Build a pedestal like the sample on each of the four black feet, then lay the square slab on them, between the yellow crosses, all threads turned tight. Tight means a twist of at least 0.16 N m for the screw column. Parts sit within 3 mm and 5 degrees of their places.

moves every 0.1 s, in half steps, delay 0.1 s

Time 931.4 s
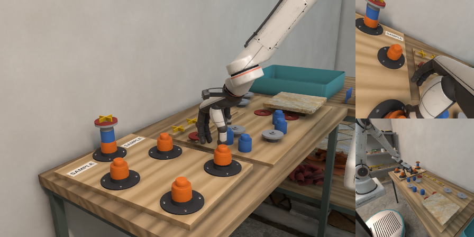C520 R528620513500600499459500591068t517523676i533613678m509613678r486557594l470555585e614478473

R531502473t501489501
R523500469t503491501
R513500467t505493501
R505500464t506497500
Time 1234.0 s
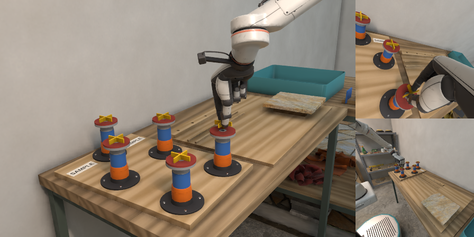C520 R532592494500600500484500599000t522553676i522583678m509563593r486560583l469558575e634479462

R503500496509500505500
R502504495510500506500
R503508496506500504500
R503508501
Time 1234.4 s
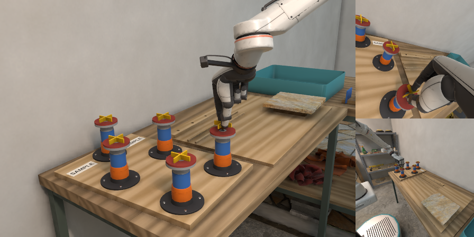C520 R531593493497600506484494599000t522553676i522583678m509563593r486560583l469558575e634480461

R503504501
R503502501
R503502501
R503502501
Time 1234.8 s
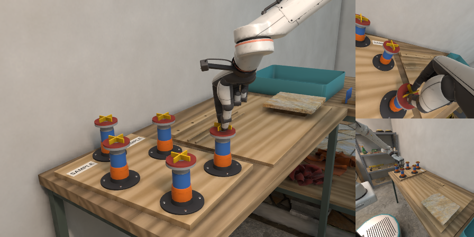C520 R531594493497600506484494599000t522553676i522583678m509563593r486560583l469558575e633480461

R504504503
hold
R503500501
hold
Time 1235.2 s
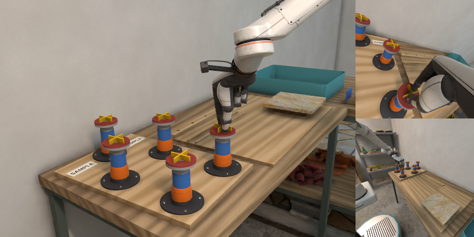C520 R531595493497600506484494599000t522553676i522583678m509563593r486560583l469558575e633480461

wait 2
R503498501500502500500t500502499i500497499
Rt500499500i500499500
R503496501i500501500
R503494501t500499500i500502500
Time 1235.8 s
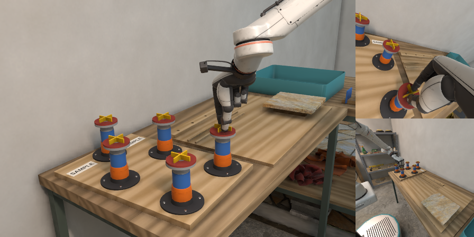C520 R531595493498600506485494599001t522551677i522584678m509563593r486560583l469558575e632480461

R503490501t500498500i499503500
R503484501t500497500i499503500
R503472501t500489500i499509500m500500503r500499503l500499502
R503466501500498500500
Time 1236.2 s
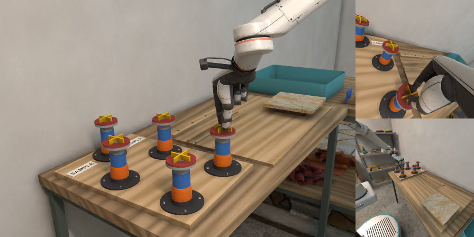C520 R531592493497600506485494599007t522547677i522588678m509563594r486559583l469557575e634479461

R503476501i500506500m500497506l501497505
Rm499498506r500500503l501499507
Rm499498506
Rr500500503l500501504
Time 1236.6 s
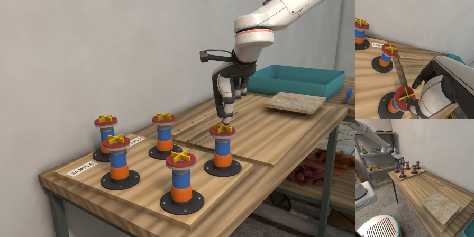C520 R531589493498600506484494599016t522540676i522594678m509561601r486559588l470555582e635479461

Rm500500503r500499504l500500502
Rt499494502i499507502m500501506
Rt499477503i500525503m499502528r500494518l502497507
Rt500462502i501537502m497540564r497515558l502499536
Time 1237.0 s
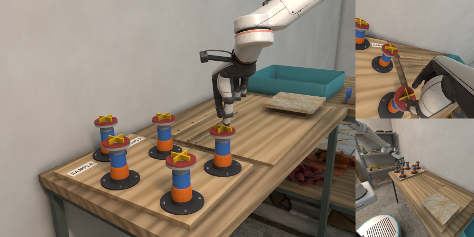C520 R531589493498600506484494599028t521532678i521604681m509560612r486556595l470555586e635479461

Rt501458498i507541497m496573566r493561578l496532565
Rt501470497i506526496m498575543r495593560l488582557
Rt500480496i505516496m500546512r499567526l489588525
Ri503510497m501523500r502530502l495554498
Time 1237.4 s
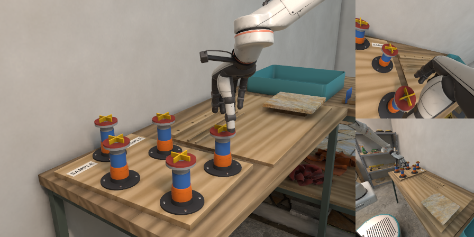C520 R531589493498600506484494599129t521489676i528642679m505636679r481636675l461625655e635479461

Rm500513499r501514498l500522491
hold
R502496504499500503500t500503501i500494501m500496500r500501498l500502499
R495488516492500506500t500508501i500488501m500488500r500490499l500494503
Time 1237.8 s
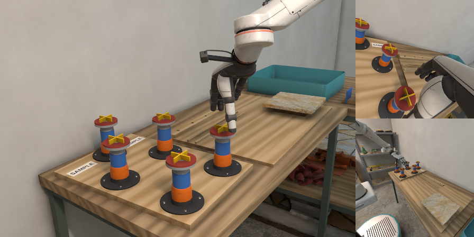C520 R531589494497600506484494599136t521485675i530647677m506648678r482648673l461646646e635479461

R489482532484500508500t500511501i500485501m500488500r500489500l500493504
R489480550477498512500t500512500i500488500m500488500r500489500
R496482560472498516500t500512500i500489500m500488500r500488500l500496502
R506484571470498521500t500512500i500489500m500488500r500488500l500492503
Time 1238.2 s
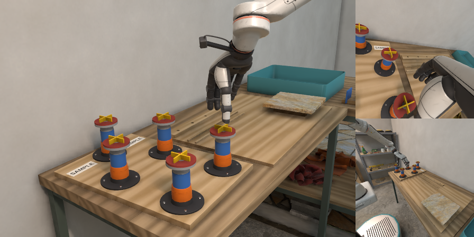C520 R528586502489599489483509598109t521499676i529629678m506631678r482632673l460638650e640477466

R514486578473498527500t500514500i500488500m500488500r500488500l500491504
R520488581477500531500t500513500i500489500m500488500r500488500
R527490582483504533500t500512500i500488500m500488500r500488500l501492502
R534494583487508533500t500511500i500488500m500488500r500488500l501488501
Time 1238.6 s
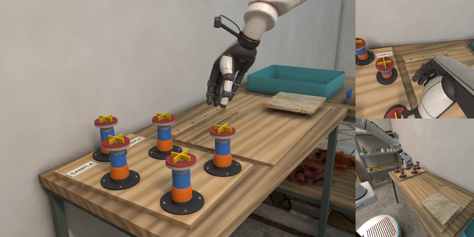C520 R531584518469590471479523595078t521515676i529614678m506615678r482616673l461628655e649474472

R538494582494510534500t500510500i500488500m500488500r500488500l500486501
R541496578501512533500t500509500i500489500m500488500r500488500l500489500
R543498573505514529500t500509500i500495500m500495500r500495500l500489500
R546498571510516524500t500509500i500497500m500496500r500495500l500489500
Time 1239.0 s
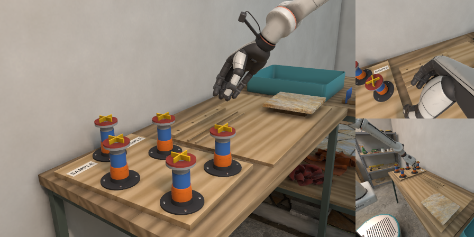C520 R537583535446580472480520596053t521527677i529601678m506602678r482602673l461612655e656473473

R551500571513518522500t500501500i500497500m500499500r500498500
R544500558513516518500t500499500i500499500m500498500l500499500
R536502547512514512500t500499500m499500500l500498500
R530502539512512505500t500505500i500498500m500499500
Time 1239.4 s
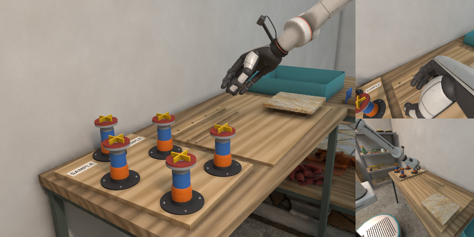C520 R545582547433573486489509599049t521529677i529599678m506600678r482601673l461605655e659472473

R530504534511512504500t500503500i501500500l500498500
R526502530509510505500t500502500i500499500
R531502536513514505500t500501500i500502500
R545502551522520505500i500501500
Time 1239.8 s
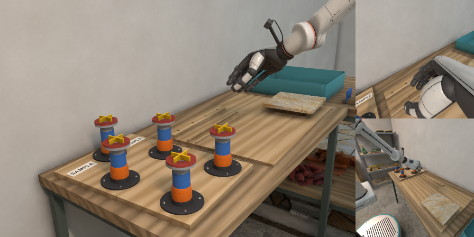C520 R550582556430571498498500600045t521533677i530599678m506600678r482601673l461603655e659472473

R560506562527526500500
R562506563529528495500
R561506559529530490500
R559506556527530487500
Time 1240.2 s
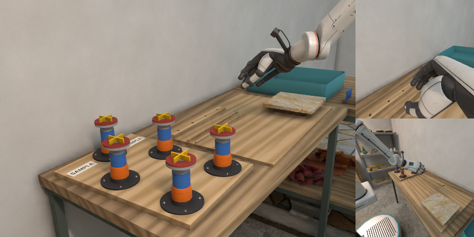C520 R564583571434571527517479596045t521533677i530599678m506600678r482601673l461603655e657473475

R556506550525528483500
R553506545523528480500
R550508542522530478500
R549508540519528475500
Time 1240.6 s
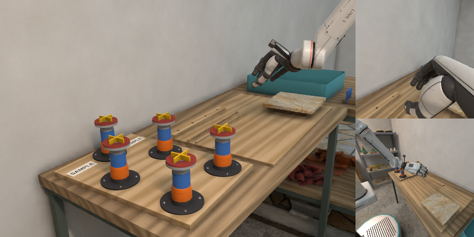C520 R577585583453572551531459586045t521533677i530599678m506600678r482601673l461603655e651475480

R547508537516528474500
R545506533515528472500
R542506531513528471500
R542506531511528472500
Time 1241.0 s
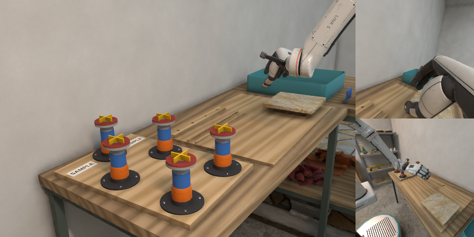C520 R589586591480573566538444573045t521533677i530599678m506600678r482601673l461603655e643478485

R541508529508528471500
R538508528506528472500
R538508528506530471500
R536506527504530471500
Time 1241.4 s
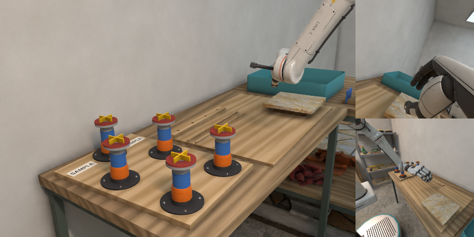C520 R600588598510570570539432562045t521533677i530599678m506600678r482601673l461603655e635484491

R534506523503530474500
R531506523499530476500
R528506520498526479500
R521504516499520485500
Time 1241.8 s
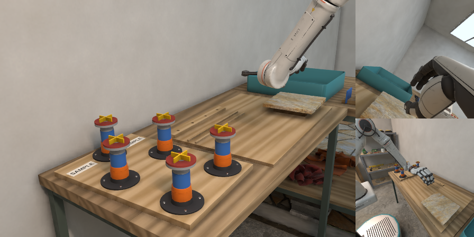C520 R608589603538566565538425554045t521533677i530599678m506600678r482601673l461603655e627492499

R516502510499514489500
hold
hold
hold
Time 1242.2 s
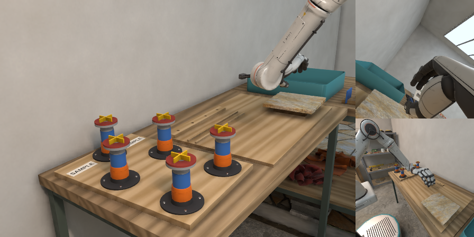C520 R611589604545564562538424552045t521533677i530599678m506600678r482601673l461603655e625495501

hold
hold
R501500497
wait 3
R498518496502500499500
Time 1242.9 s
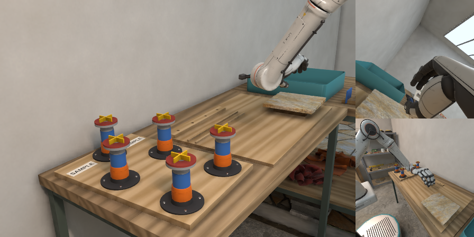C520 R611590604545564562538424552045t521533677i530599678m506600678r482601673l461603655e625495501

R497540495505500497500
R496560493508500494500
R496570491508500494500
R496578493508500494500
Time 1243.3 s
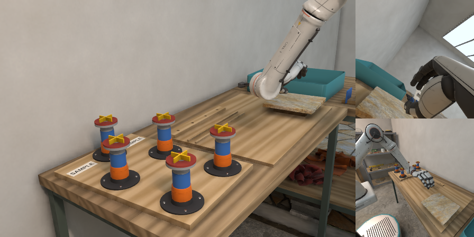C520 R610599603547560564535420549045t521533677i530599678m506600678r482601673l461603655e617504505

R499578494507500496500
R501566497504500498500
R503550501502500499500
R506538504
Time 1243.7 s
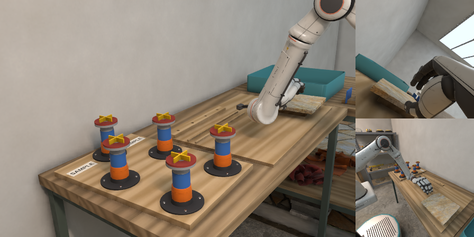C520 R609615602549556567533417545045t521533677i530599678m506600678r482601673l461603655e610517510

R507528505
R508520507
R510516511
R512508516
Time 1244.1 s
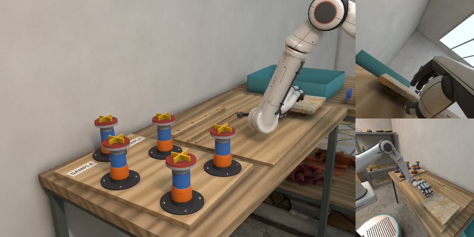C520 R611621604549556567533417545045t521533677i530599678m506600678r482601673l461603655e609522513

R515504517
R515500517
R514498515
R512498516
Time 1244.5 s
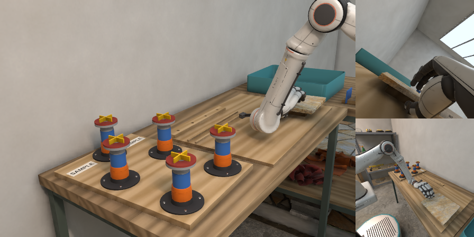C520 R613622608549556567533417545045t521533677i530599678m506600678r482601673l461603655e611522515

R515498517
R514498515
R510498511
R504498504
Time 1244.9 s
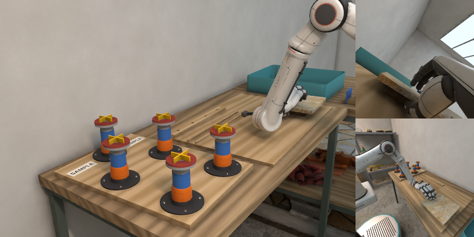C520 R616622611549556567533417545045t521533677i530599678m506600678r482601673l461603655e613522517

hold
hold
R502500499t500505500i500494500m500495500r500495500l500495500
hold
R502492499t500505500i500494500m500495500r500495500l500495500
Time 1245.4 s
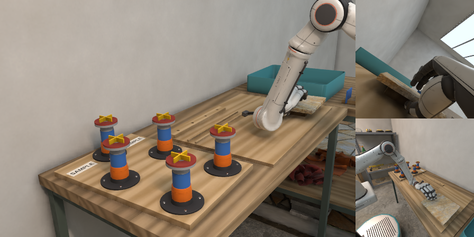C520 R616623612549556567533417545040t521536677i530597678m506597678r482598673l461601655e613523518

R502482499t500499500i500494500m500495500r500495500l500495500
R503470501i500494500m500495500r500495500l500495500
R504462503t500503499i500494500m500495500r500495500l500494500
R504456503t500505499i500494500m500495500r500495500l500494500
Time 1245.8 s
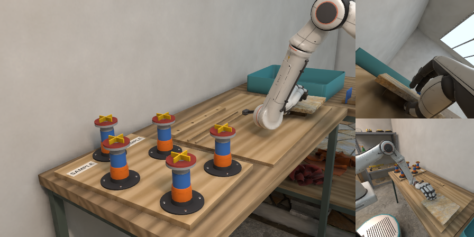C520 R617619612549556567533417545039t521529678i530589678m506591678r482592673l461594655e615519517

R504456503t500506499i500494500m500495500r500495500l500494500
R504456504t500506499i500494500m500495500r500495500l500494500
R506458504t500506499i500494500m500495500r500495500l500494500
R507458505496500502500i500494499m500495500r500495500l500494500
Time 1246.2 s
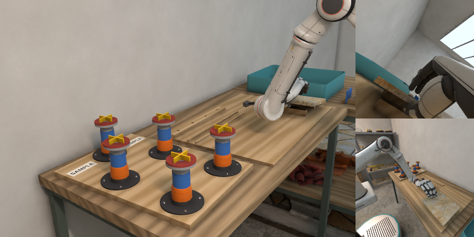C520 R618611613549556567533417545035t521527677i530582678m506585678r482586673l461587655e618513515

R509456509492500506500i500493499m500495500r500495500l500494500
R514452515484500512500i500494500m500495500r500495500l501494500
R518448522478500518500m500495500r500495500l501495500
R522450527474500520500m500495500r500495500
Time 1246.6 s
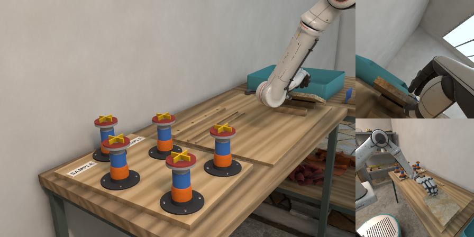C520 R620602617545564562538423552030t521525677i530574678m506578678r482579673l461579655e626501511

R524454531472500520500t500512499i500498499m500500499r500493500l500496500
R528454538472500520500t501518498i500496498m500500499r500494500l500496500
R532454542474500520500t502525496i499493497m500499499
R536458545474498520500t502528494i499492497m500496499
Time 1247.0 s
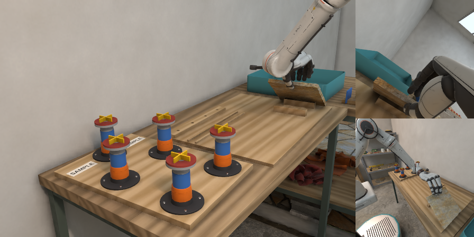C520 R625594623535581547548442566022t521530677i530570677m506576677r482572673l461574656e638491507

R538464546475498521500
R540470549475500521500t502523495i499489497m500495499r500499500
R542476553474500520500t501521495
R539486552476500519500i499487495m500497499
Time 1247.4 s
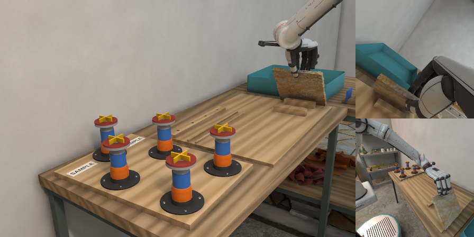C520 R632587633522593530555463575012t521538676i529570678m506572676r482571673l461573655e648487508

R538494550478500518500t502521495
R536504545478500515500
R532508542480500514500t503524495i499491497
R526512534484500512500
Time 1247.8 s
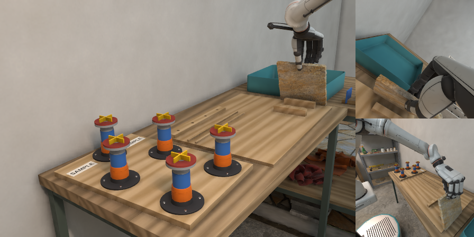C520 R639583642510599513558484580011t521535677i530566676m506569675r482570673l461573655e653490515

R519516524488500508500
R510518511
R502518499498500501500t502521495i499488495r501497499
hold
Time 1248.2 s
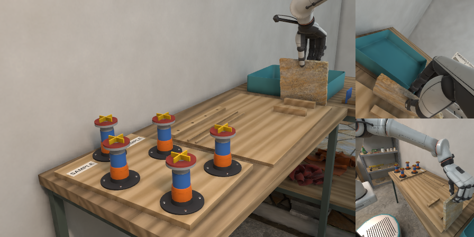C520 R642583647504600506558492581011t521538677i530570678m506571676r482570673l461573655e654492518

hold
Rt502516496i498490496r500499499
R499516498t500506499i499497499m500499500r500500499
Rt500499500i500501500m500501500r500501500l500501500
R501514497t500499500i501502500m500502500r500502500l500502500
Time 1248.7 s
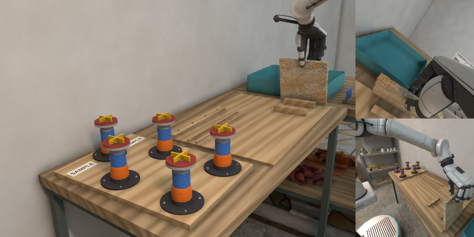C520 R642583647504600507558492581012t521537677i530570678m506571676r482570672l461573655e654493518

R500510496t500499500i500502500m500503500r500503501l500503500
R500506496t500499499i500503500m500503500r500503500l500503500
R500516496504500498500t500497500i500508501m500508501r500507500l500507500
R502534495506500495500t501495499i500516501m500513500r500517500l500513500
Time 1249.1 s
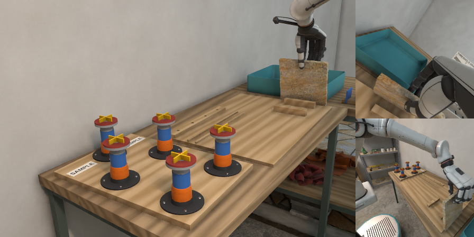C520 R641585647504600507558492581019t521532677i530572678m506574676r483573673l461577655e654493518

R503548496510502493500t501497499i500518500m500514501r500514500l499517500
R503556501512502492500t501500499m500513501r500510500
R506560504513500491500t501504500i500508500m500508502r500508500l500509500
R508560507513500491500t501507499
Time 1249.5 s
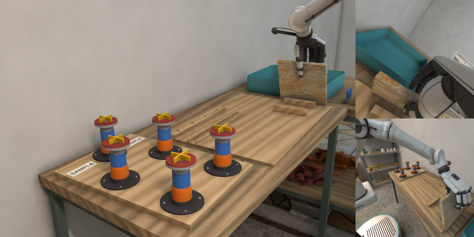C520 R642596647510599513558483580044t521525676i530591678m506590677r483588672l460594655e651495520

R508550507512500492500t500509499
R507538505508502494500t500507499
R505522502505502497500
Rt500503501
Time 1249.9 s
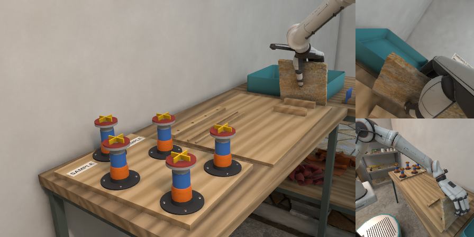C520 R644606649515597521557474578038t522533676i530593678m506593678r482594673l461597655e649499524

Rt500501501
hold
R501498497i499496500m500497500r500497500l500497500
R500498496i499494500m500495500r500495500l500494500
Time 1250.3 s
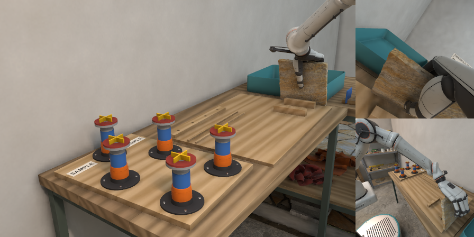C520 R644606649516596522557473578037t522534677i530593678m506592678r482593673l461596655e649499524

R499498494t499500500i500494500m500495500
R499500494i500494500m500495500r500495500l500494500
R499500494i500494500m500495500r500495500l500494500
R499500494498500501500i500493500m500495500r500495500l500494500
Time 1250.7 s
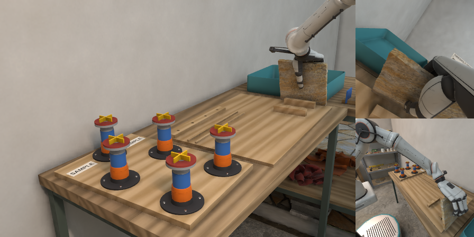C520 R643607648516596522557473578030t521534677i530585679m506585678r482587673l461588655e649499523

R499498494i500493500m500495500r500495500l500494500
R500498496i500493500m500495500r500495500l500494500
Ri500493499m500495500r500495500l500494500
Rm500494500r500495500l500494500
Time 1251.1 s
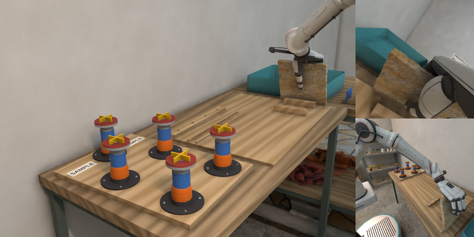C520 R643607648516596521557473578023t521534677i530576679m506579678r482580673l460581656e649499523

Rm500494500r500495500
Rt501507499i500498499m500500499r500492500l501495499
R501498497t501518497i499493498m500499498
R499500494504500498500t502527494i499489496m500497497
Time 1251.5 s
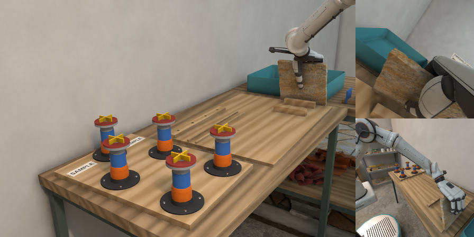C520 R643607648516596521557473578014t521539676i530573678m506576677r482573673l461575655e649499523

R496502488508500494500t502527492i499485494m500495497r501495498l500499500
R493506486512500492500r501494497
R492508484514500488500t502528492i498482493m501494498l500499500
R489512478520500486500
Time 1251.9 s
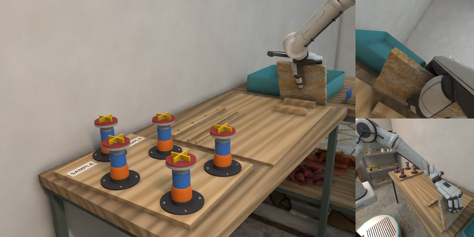C520 R641608646522593530555463575010t522541676i530572678m506573676r482572673l461574655e646499522

R488516475523500484500
R485520474526500480500
R488522475526502480500
R488524475526502480500
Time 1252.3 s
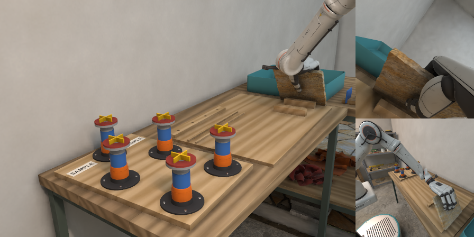C520 R637610641533582547548442566010t521540676i529571678m506572676r482572673l461573655e639503522

R488526477526502480500
R489526478526502480500
R493526481524502481500
R495524485522502485500
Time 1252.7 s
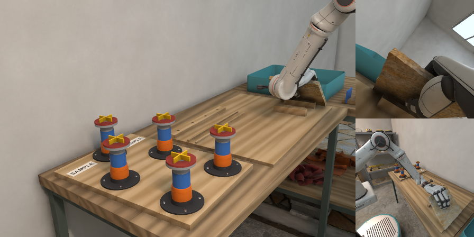C520 R634614636545564562537423552010t521540676i529571678m506572676r482572673l461573655e630514526

R496522487520502486500
R497518490515502490500
R497514490510500493500
R498508492505500497500
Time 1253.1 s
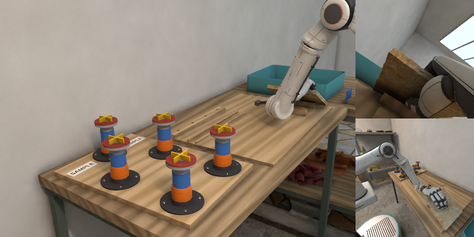C520 R633617635551550570529413540010t521541676i529572678m506573677r482572673l461573655e625525530

hold
hold
hold
R495486489
R488470484496498504500
